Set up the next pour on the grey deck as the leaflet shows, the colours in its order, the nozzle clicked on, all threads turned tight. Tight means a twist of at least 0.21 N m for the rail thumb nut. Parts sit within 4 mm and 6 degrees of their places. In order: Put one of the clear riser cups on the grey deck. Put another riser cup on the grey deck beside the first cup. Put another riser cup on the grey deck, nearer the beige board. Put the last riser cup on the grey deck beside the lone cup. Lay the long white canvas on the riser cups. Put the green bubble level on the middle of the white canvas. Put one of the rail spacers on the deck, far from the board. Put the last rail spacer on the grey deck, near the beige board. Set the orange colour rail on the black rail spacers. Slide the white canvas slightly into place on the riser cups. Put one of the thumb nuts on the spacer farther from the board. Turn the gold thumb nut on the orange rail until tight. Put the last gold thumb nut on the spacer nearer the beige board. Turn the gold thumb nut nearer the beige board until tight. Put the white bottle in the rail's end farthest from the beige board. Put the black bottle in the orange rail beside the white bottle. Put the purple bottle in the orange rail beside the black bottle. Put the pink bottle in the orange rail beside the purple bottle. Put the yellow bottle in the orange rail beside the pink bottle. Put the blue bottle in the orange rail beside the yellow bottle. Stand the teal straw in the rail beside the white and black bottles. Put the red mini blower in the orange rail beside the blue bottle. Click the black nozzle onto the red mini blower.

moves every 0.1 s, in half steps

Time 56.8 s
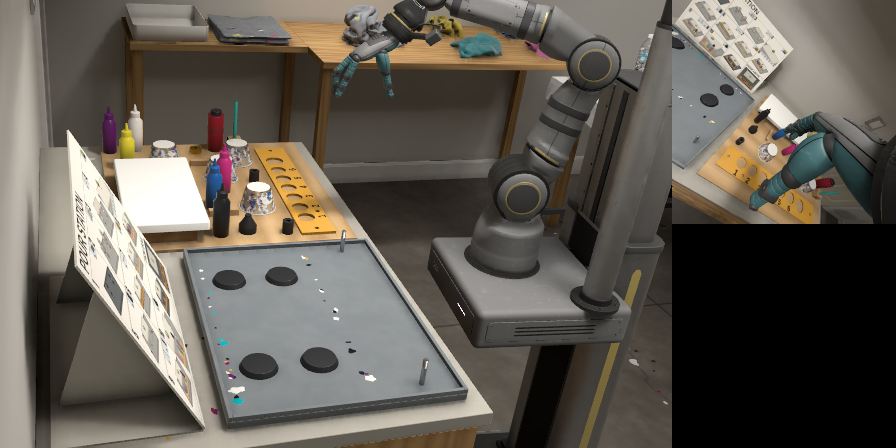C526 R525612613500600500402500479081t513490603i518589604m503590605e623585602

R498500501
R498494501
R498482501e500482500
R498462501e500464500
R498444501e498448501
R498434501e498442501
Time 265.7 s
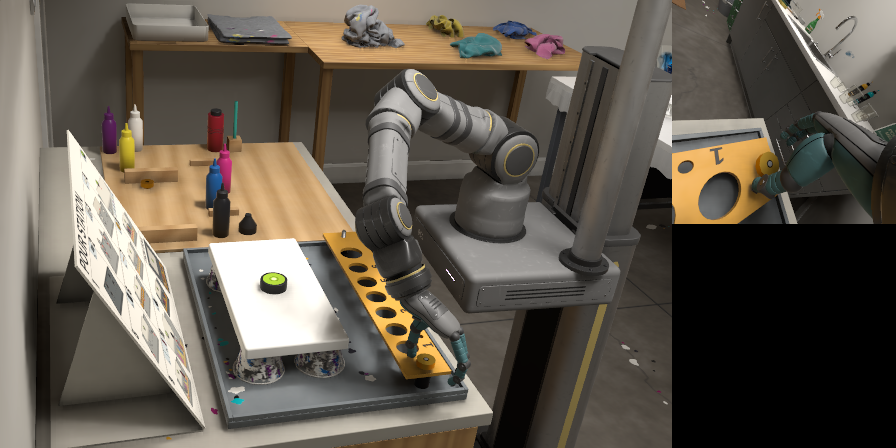C526 R553669485500600500580500440063t518501604i518576605m504576606e541602573

R479500530t495502500
hold
hold
Rt499501500
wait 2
Rt500505500i500496500m500496500
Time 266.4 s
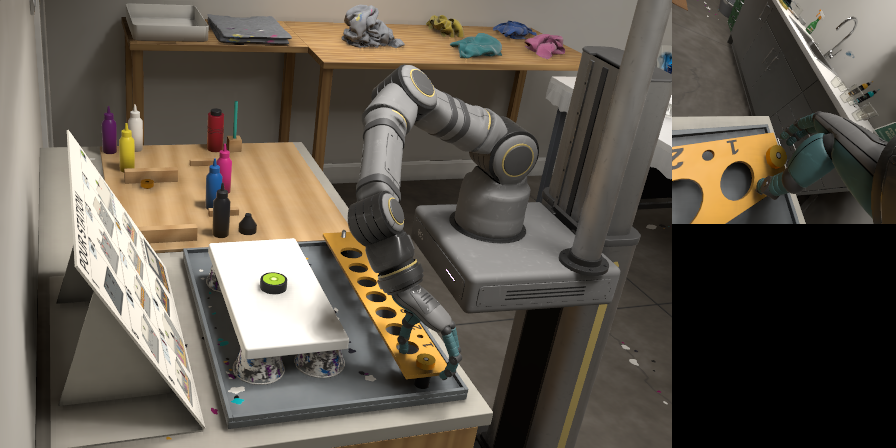C526 R551669488500600500580500440061t513503604i518576605m504576606e540601576

Rt500506500i500495500m500495500
R501498502t500506500i500495500m500495500
Rt500506500i500495500m500495500
Rt500505500i500495500m500495500
Rt500505500i500495500m500495500
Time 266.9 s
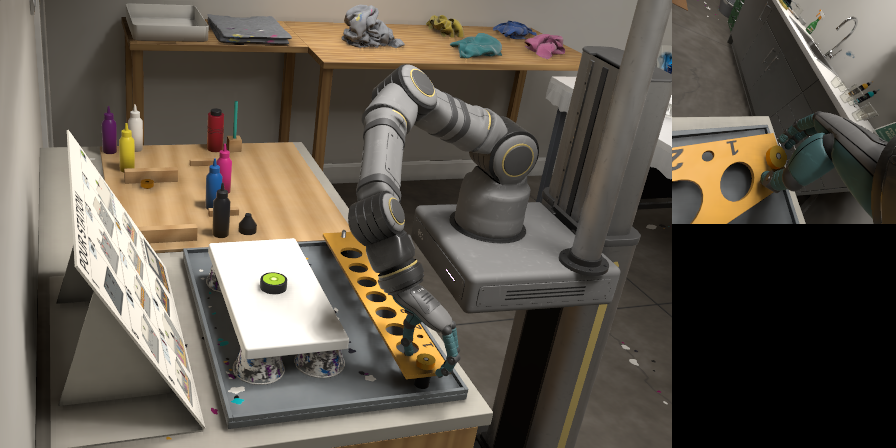C526 R551669488500600500580500440044t513512604i518568605m504568606e540601576

Rt499504500i500495500m500495500
Rt499504500i500495500m500494500
Rt500504500i500495500m500494500
Rt500504500i500495500m500494500
Rt500504500i500495500m500494500
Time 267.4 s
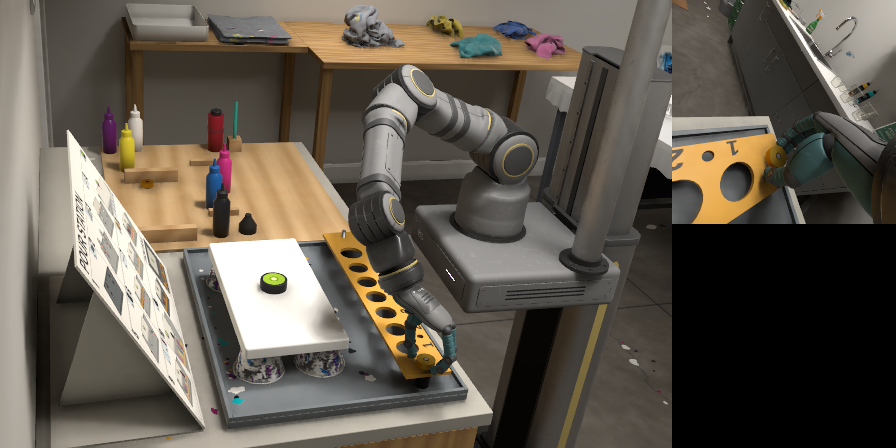C526 R551669488500600500580500440030t513517604i518560605m504559606e540601576

Rt500503500i500495500m500494500
Rt500504500i500495500m500494500
Rt500504500i500495500m500496500
Rt500504500i500500499m500500499
Rt500502500i500497499m500497499
Rt501511497i499491497m500494497
Rt502520493i499484495m500490496
Rt502524491i499482494m500489496
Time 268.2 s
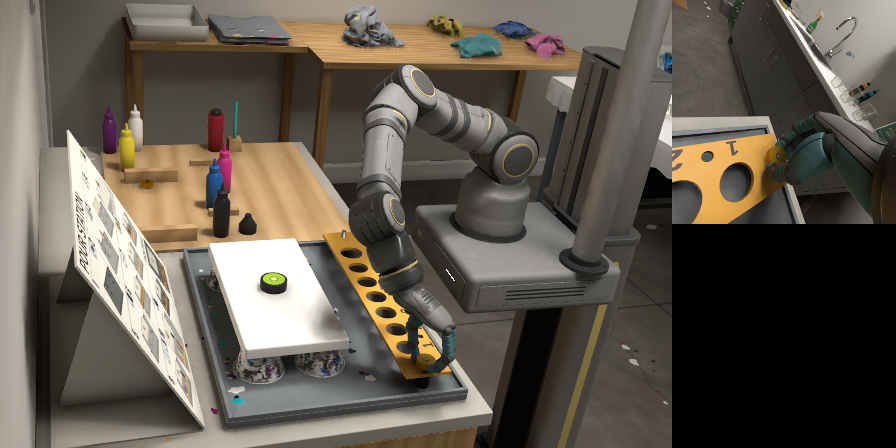C526 R551669487500600500580500440019t513523604i517555605m503553605e540601575

hold
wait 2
R499498503500514500500t502518494i500485495m501492497
R499498503500528500500t501516495i500487496m501493497
R499498503500542500500
R497498503500546500500t502518495i499487496
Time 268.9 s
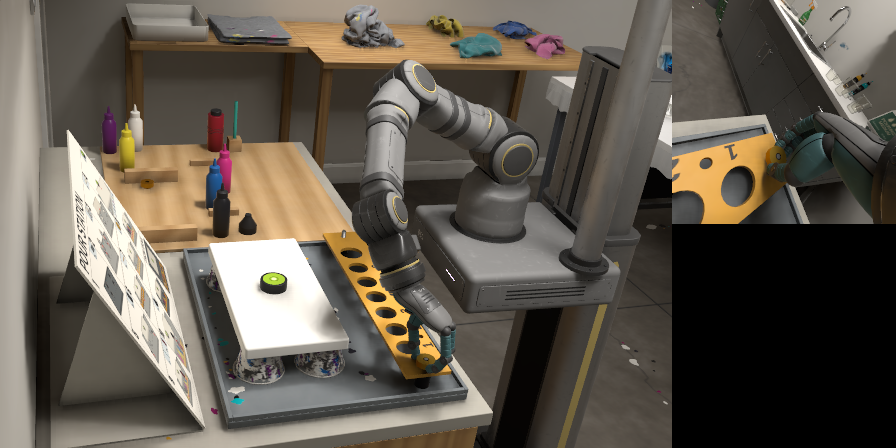C526 R551669487500600500573500432019t512522604i518555605m503553605e540599577

R497498503500548500500t503520493i499485495m500492496
R497498503500548500500t504523492i499484494m500491496
R497498503500550500500t504524491i499483494m501490496
R499498503500550500500
R499498503500550500500t505523492i498483494
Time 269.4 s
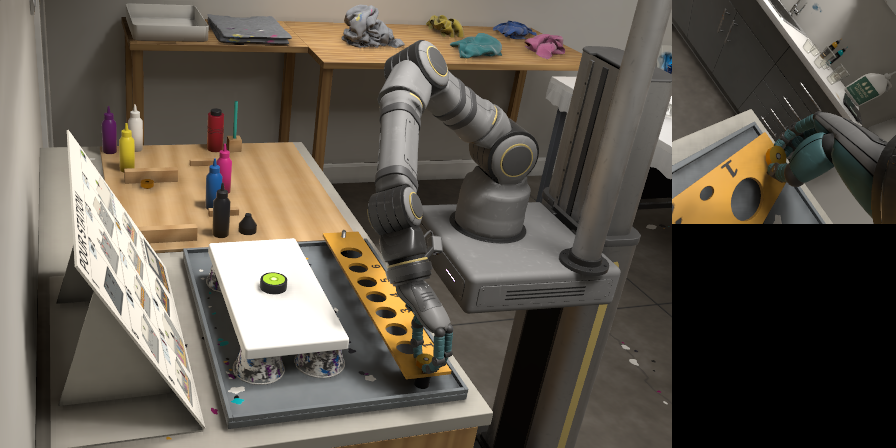C526 R551669487500600500548500412018t511523604i519554605m504553605e544591580

R499498503500548500500
R499498503500548500500
R499498503500548500500
R499498503500550500500
R500498504500550500500
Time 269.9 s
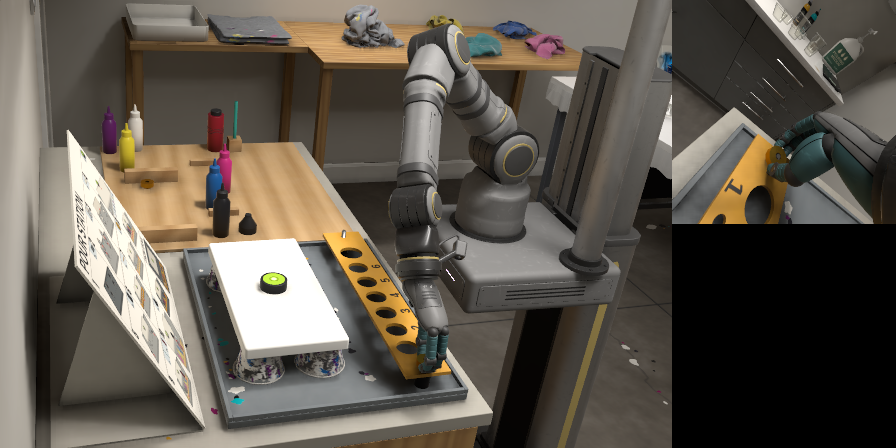C526 R551669487501600500517500401019t511523604i519554605m504553605e553583580

R500500504500550500500
R500500504501548502500t506524491
R500500504501548502500
R500498504500548500500
R500498504500550500500
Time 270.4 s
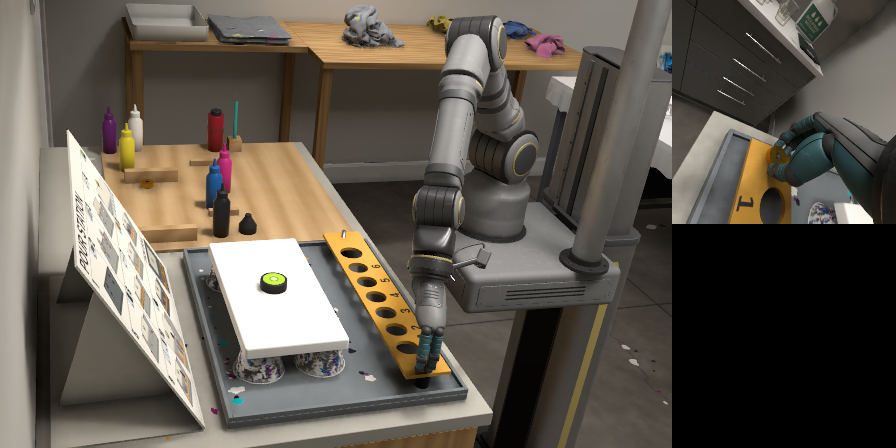C526 R551669487500600500485500401019t511523604i519554605m504553605e567576575

R499498503500548500500
R499498503500540500500
R499498503500530500500t508524491
R499498503500522500500
R499498503501518502500
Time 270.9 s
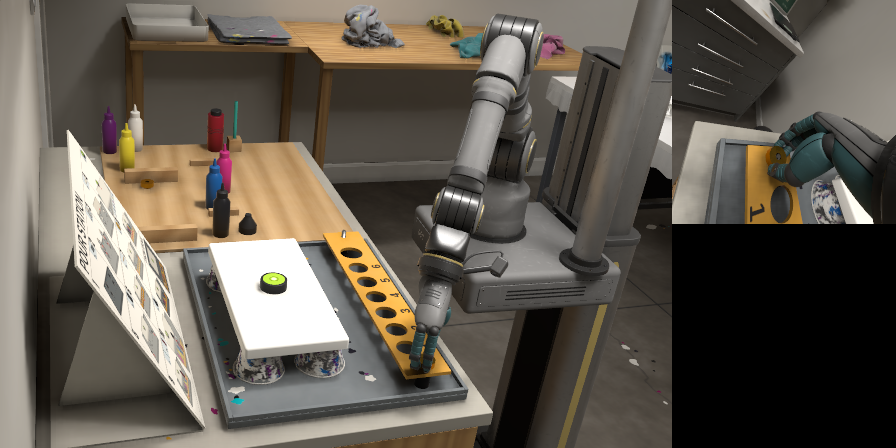C526 R551669487501600500461500408019t510523604i519554605m504553605e579574571

R499498503501518502500
R499498503501518502500
R499498503500496500500t510524491
hold
R499498503499490498500
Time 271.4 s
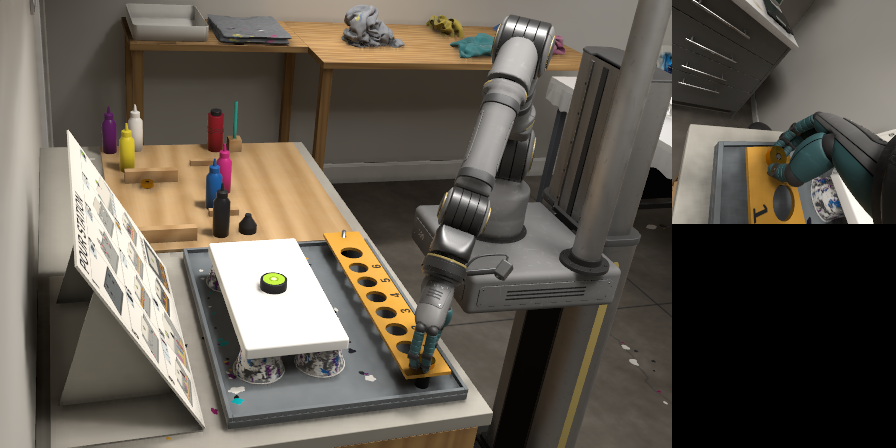C526 R551669487500600500457500410019t511523604i519554605m504553606e582574570

hold
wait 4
Rt510524490
hold
hold
R501500502500510500500
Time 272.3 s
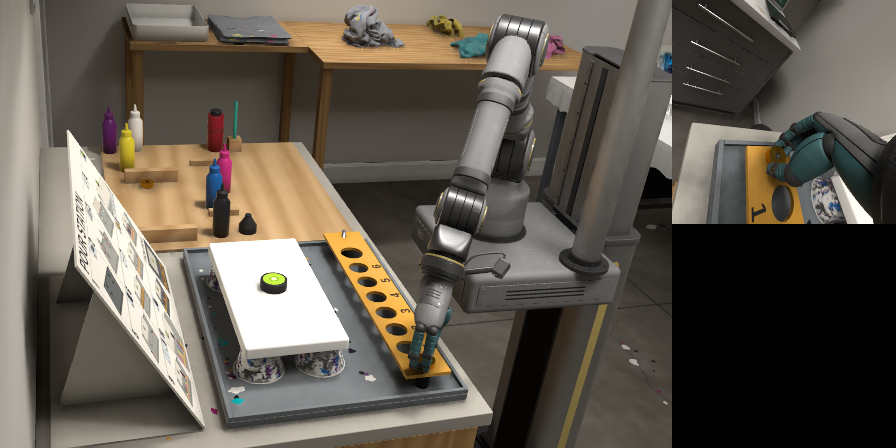C526 R551669488501600500458500409019t512523604i519554605m504553606e581574571

R501500502500518500500
R501498502500526500500
R501498502500526500500
R500498500500520500500
hold
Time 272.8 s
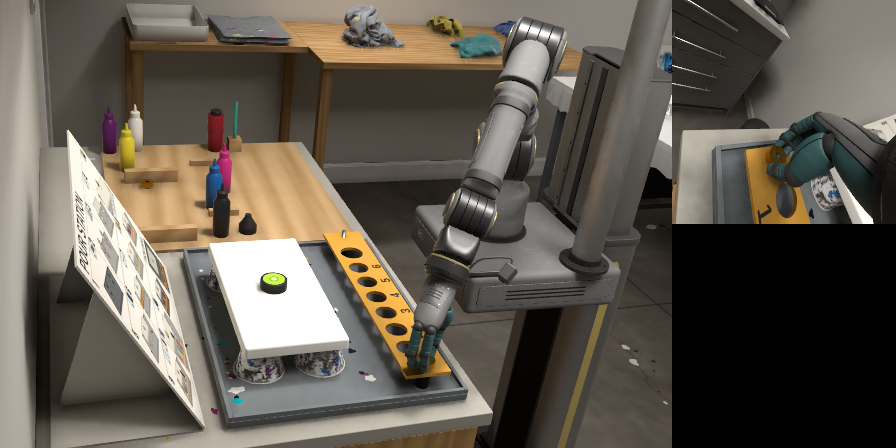C526 R551669487501600499446500416019t512523604i519554605m504553606e587574569

R500498500500506500500t511524490i498483493m500490496
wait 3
Rt506513497i499491498m500495499
Rt500501500i501500500m500500501
R499498503t500499500i500501500m500501500
Rt501499500i500502500m500501499
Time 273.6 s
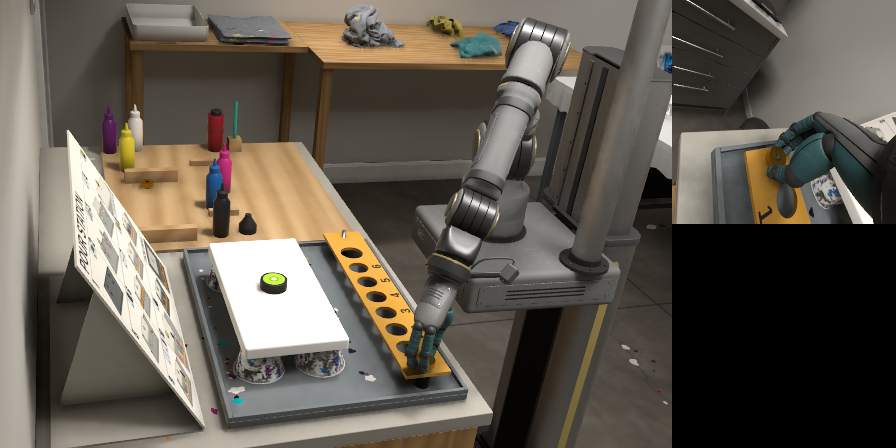C526 R551669487500600499445500416023t510520604i519555605m504555606e588574568

Rt502498500i499502500m500502499
Rt501498500i500502500m500503500
Rt501492500i500508500m500510500
Rt501493500i499508500
Rt501496501
hold
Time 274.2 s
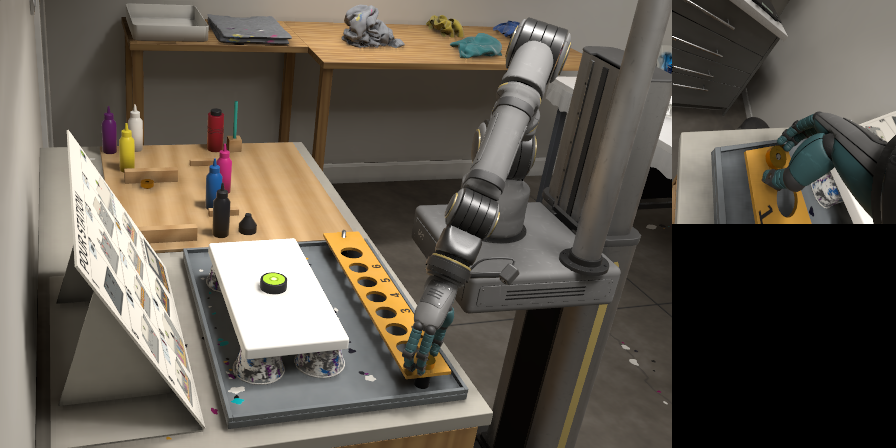C526 R551669487501600500445500417039t512513604i518564605m504565606e589574568

hold
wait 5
R496484500500502500500
R486460497500506500500
R464448491500514500500
R432454482500526500500
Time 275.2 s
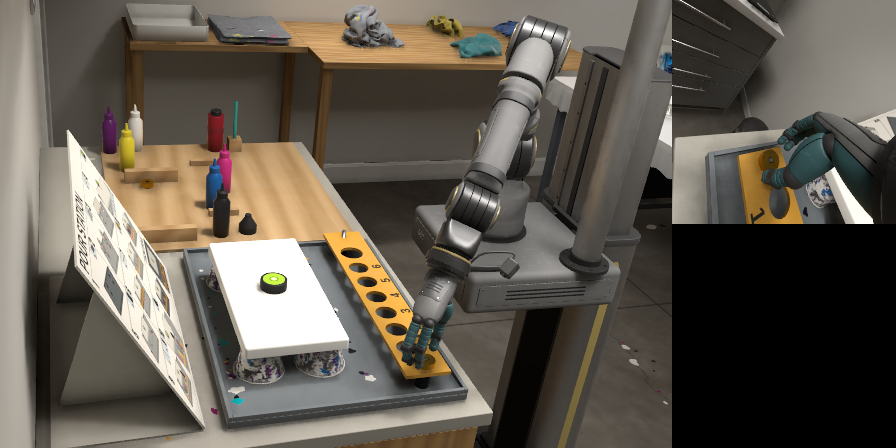C526 R550665487500600500443500418040t512513605i518565605m504565606e588574569

R405470473500538500500
R389482469500544500500
R385486470500548500500
R385486475500548500500
R386486478498548501500
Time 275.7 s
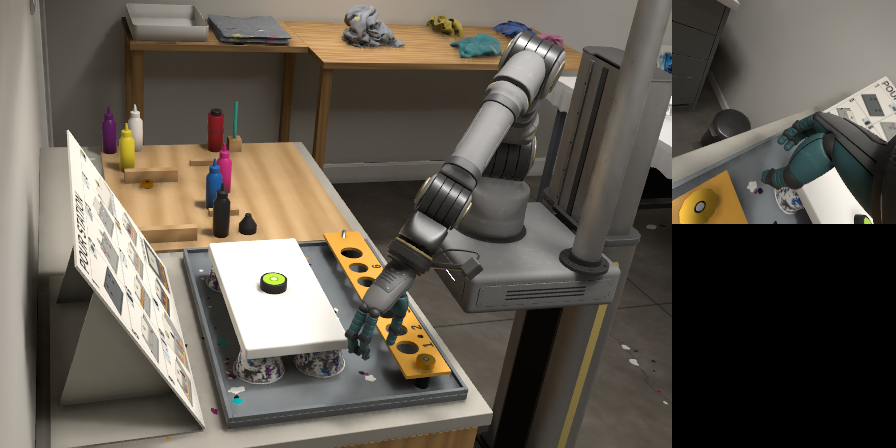C526 R530660481501600500422501437040t512513605i518565605m504565606e585580561

R388486482499546503500
R390490483499546503500
R393498486501546502500
R410514490500540500500
R440536496
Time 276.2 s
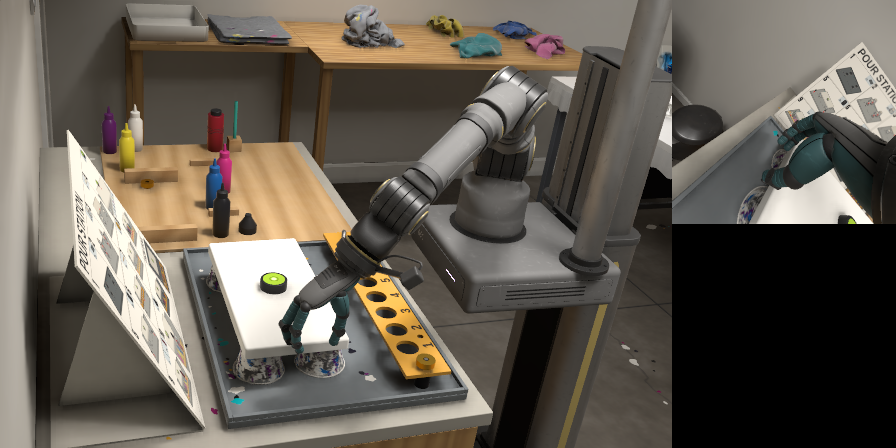C526 R509659478501600500407501464040t512513605i518565605m504565606e578592551

R468544500498514501500
R487534501
hold
hold
hold
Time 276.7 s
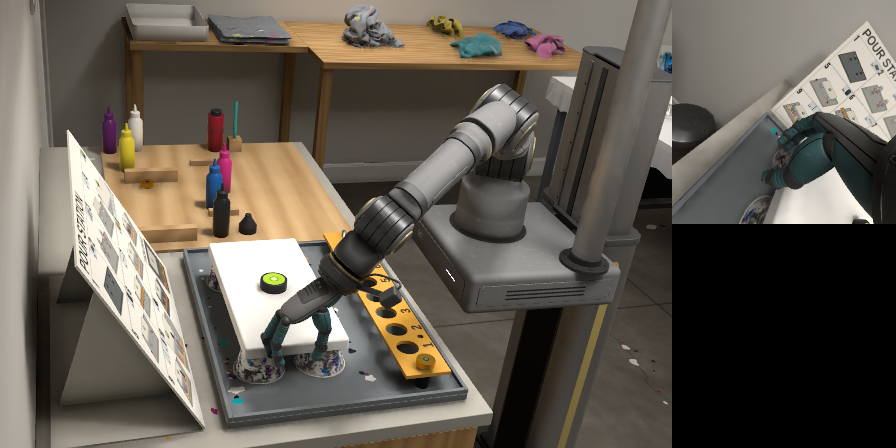C526 R505665477500600500405500470040t512513605i518565605m504565606e575597548

hold
R500498506
R500498511
R499498513
R499498513
R499500513
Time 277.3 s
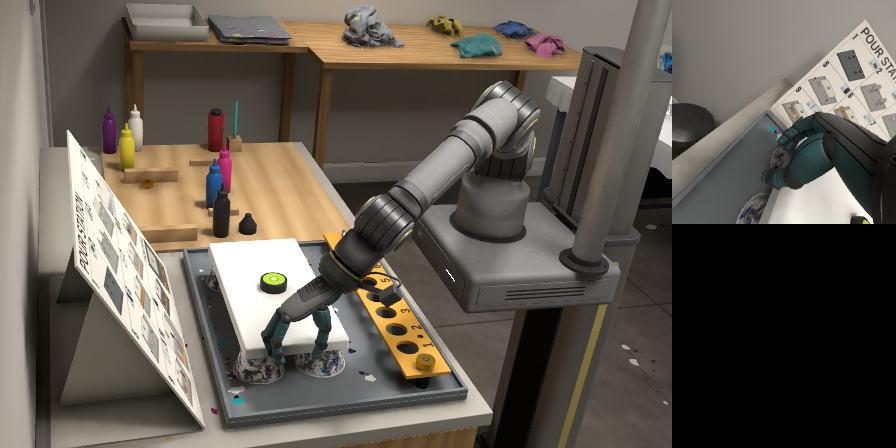C526 R505665479500600499405500470040t512513605i518565605m504565606e576596549

R498498512
R498498512
R498498512
hold
hold
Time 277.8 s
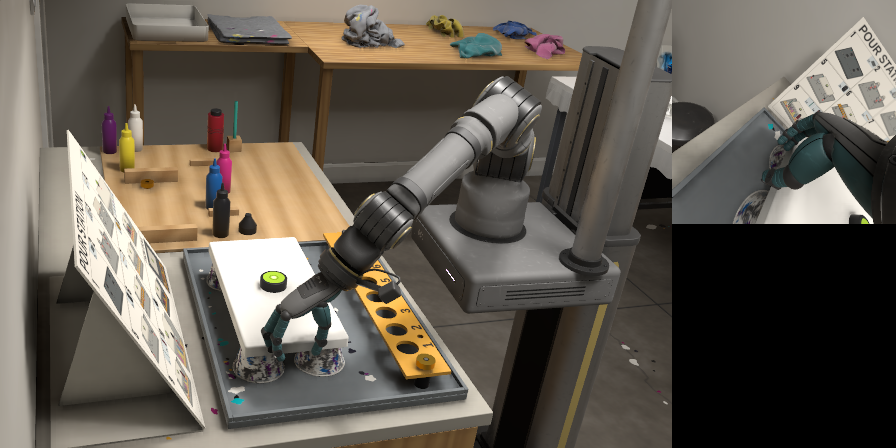C526 R505665480500600499405500469040t512513605i518565605m504566606e576595550

Rm499499499
hold
R500500496
R503498490
R504488488
R503474490
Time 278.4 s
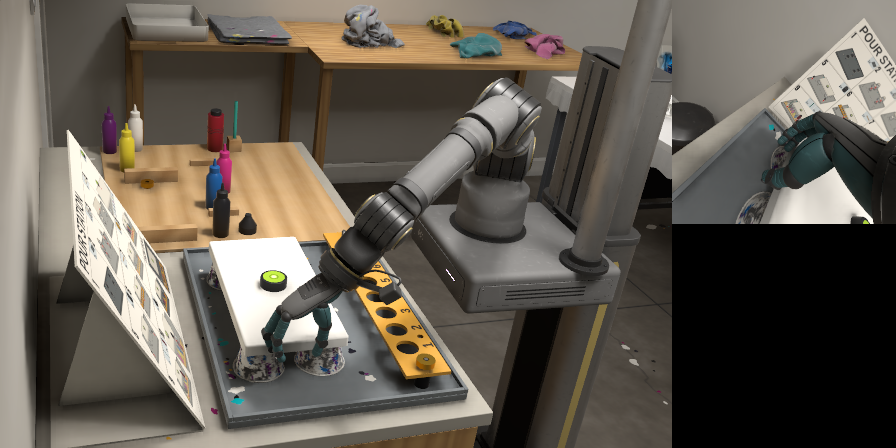C526 R505665479500600500405500470039t512513605i518565605m503565605e576595549

R502456495
R499446498
R500454500
Rm500501501
hold
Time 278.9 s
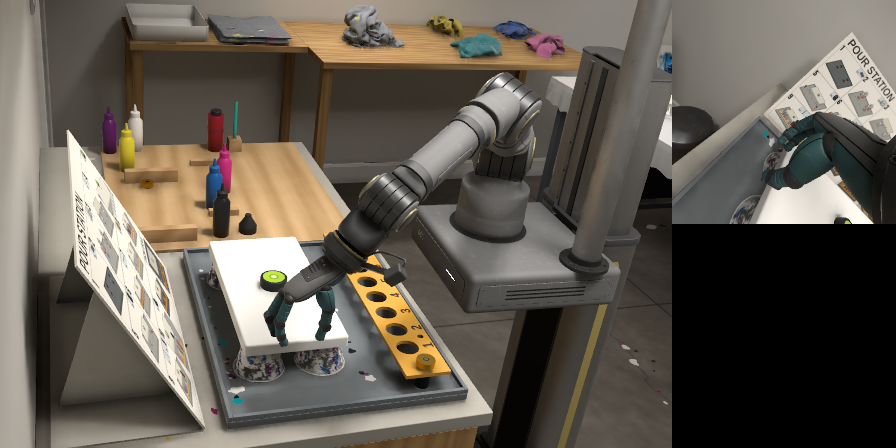C526 R506657478500600499405500469039t512513605i518565605m503565605e576593551

hold
hold
R495516504
R493532505
R493548505
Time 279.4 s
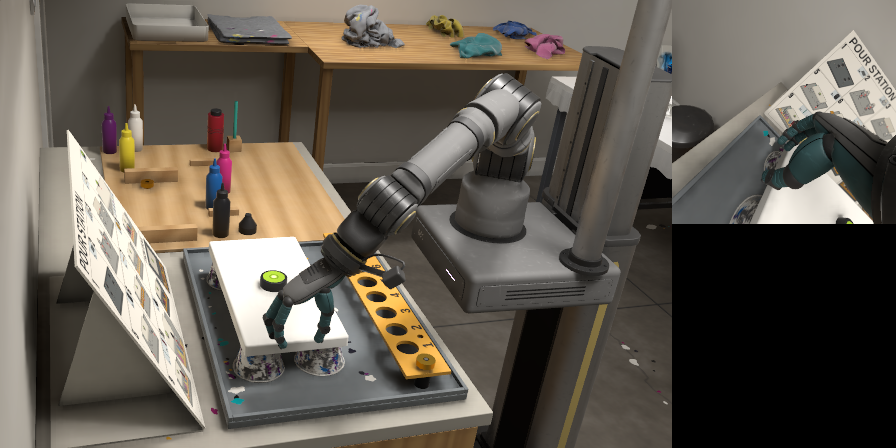C526 R505659479500600500405500469040t512513605i518565605m503566606e576594550

R495548504
R498536505
R499520509
R500506511
R498500512
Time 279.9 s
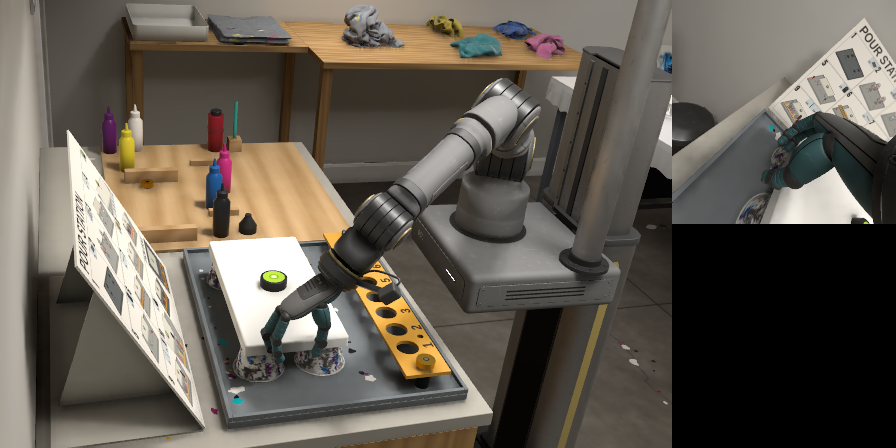C526 R505665480500600499405500470040t512513605i518565605m503566606e576595549

R498500512
R498500512
hold
hold
hold
R500498500
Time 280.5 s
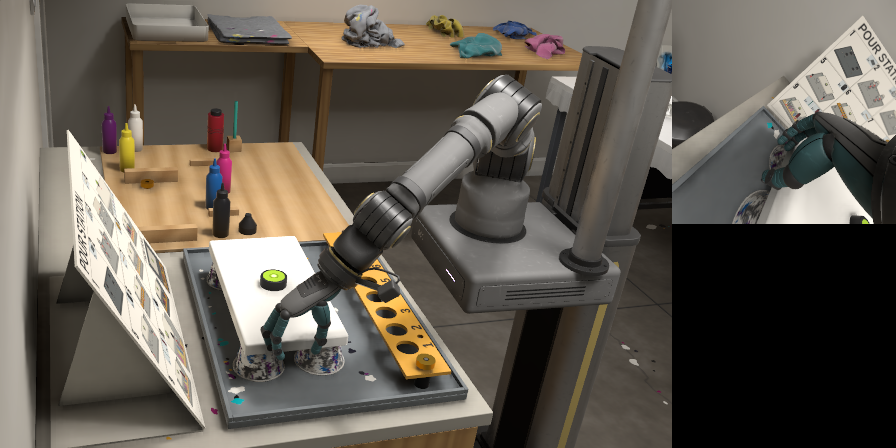C526 R505665481500600499405500469040t512513605i518565605m503566606e576594550

R502498495m501499499
R505496490
R504488488
R503474490
R500456496
